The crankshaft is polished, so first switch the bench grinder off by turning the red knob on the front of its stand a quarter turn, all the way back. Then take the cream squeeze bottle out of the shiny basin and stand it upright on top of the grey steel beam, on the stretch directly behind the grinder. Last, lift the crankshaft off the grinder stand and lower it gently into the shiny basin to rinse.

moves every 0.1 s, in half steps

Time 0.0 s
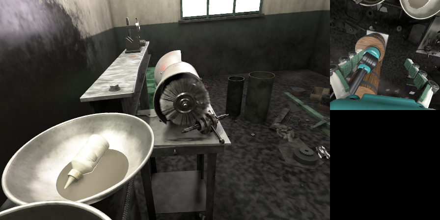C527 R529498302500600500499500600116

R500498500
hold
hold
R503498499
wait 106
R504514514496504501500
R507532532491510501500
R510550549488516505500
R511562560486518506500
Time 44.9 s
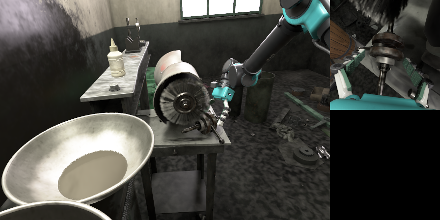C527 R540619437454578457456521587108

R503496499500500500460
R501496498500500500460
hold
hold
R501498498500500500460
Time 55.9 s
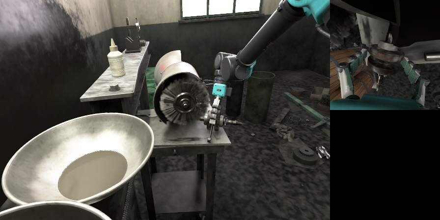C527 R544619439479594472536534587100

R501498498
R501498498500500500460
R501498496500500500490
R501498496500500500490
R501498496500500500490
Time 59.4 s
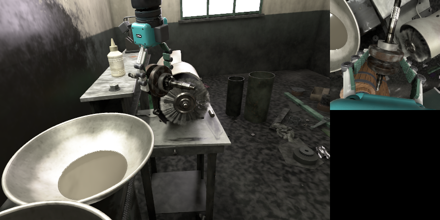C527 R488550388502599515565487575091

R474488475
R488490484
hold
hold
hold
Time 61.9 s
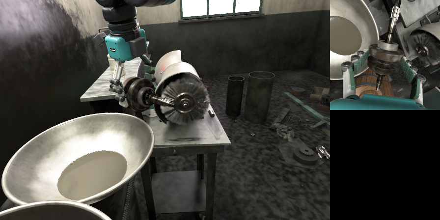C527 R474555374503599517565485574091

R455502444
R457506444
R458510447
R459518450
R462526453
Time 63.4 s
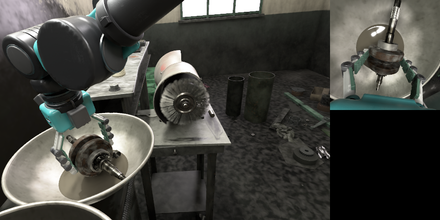C527 R447579343503599517565486574091

R495492490
R500494494
R503494497
R503498497
hold
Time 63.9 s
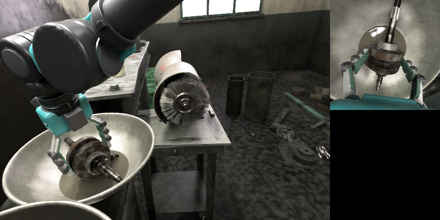C527 R446580342503599516565486574091

hold
hold
R501484496
hold
hold
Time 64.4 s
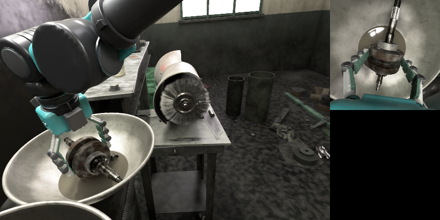C527 R445580342503599516565486574091

R503486499
hold
R503484497
hold
hold
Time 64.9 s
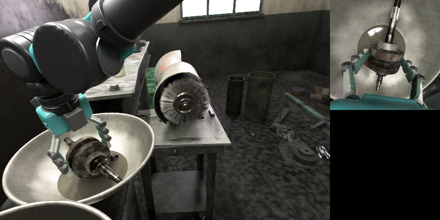C527 R445580342503599516565486574091

hold
R503496499500500500521
hold
hold
hold
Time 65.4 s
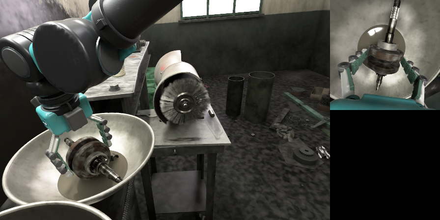C527 R446580342503599516565486574097

hold
hold
R501494496
R500484494
R498468493
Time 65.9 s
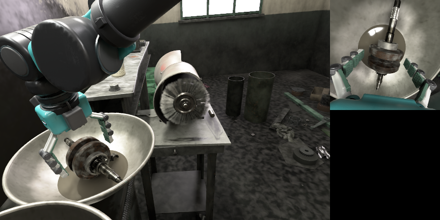C527 R445578342503599516565486574112

R496444492
R497420491
R495402488
R495396488
R500396487
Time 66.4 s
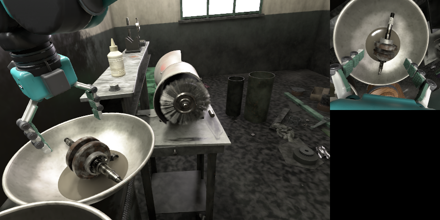C527 R444558339503599516565486574112

R504402489
R505414489
R505428491
R505444491
R504458493
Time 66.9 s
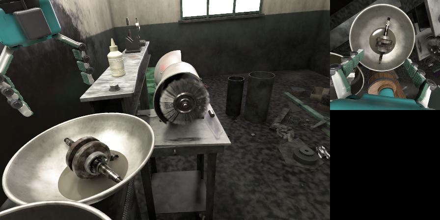C527 R445537337503599516565486574112

R503478497
R503492499
hold
hold
hold
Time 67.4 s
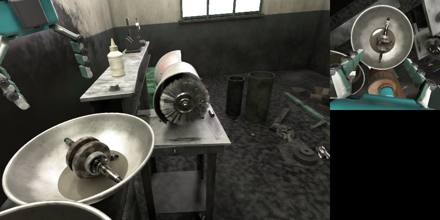C527 R445534337503599516565486574112

hold
hold
hold
hold
hold
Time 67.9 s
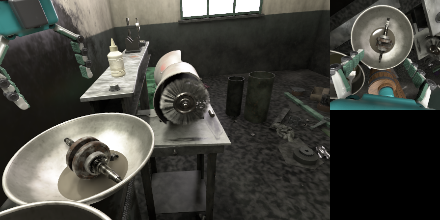C527 R445534337503599516565486574112

hold
hold
hold
hold
hold
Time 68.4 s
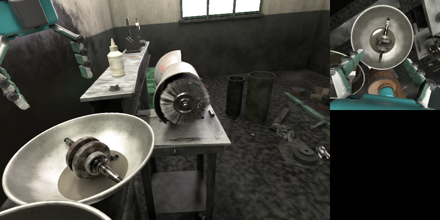C527 R445534337503599516565486574112

hold
hold
hold
hold
hold
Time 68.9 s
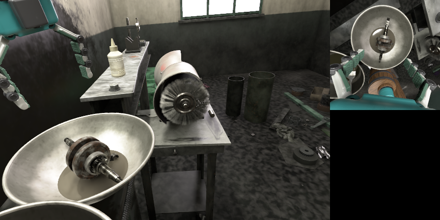C527 R445534337503599516565486574112

hold
hold
hold
hold
hold
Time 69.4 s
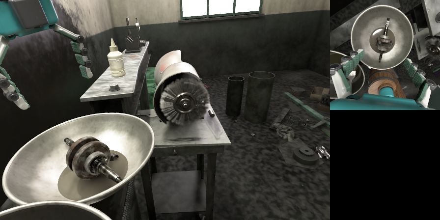C527 R445534337503599516565486574112

hold
hold
hold
hold
hold
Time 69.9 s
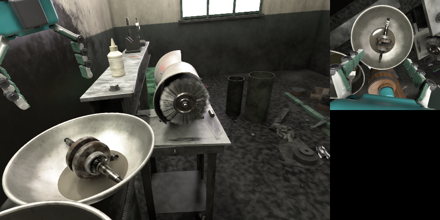C527 R445534337503599516565486574112

hold
hold
hold
hold
hold
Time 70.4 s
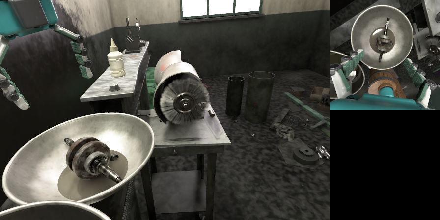C527 R445534337503599516565486574112

done
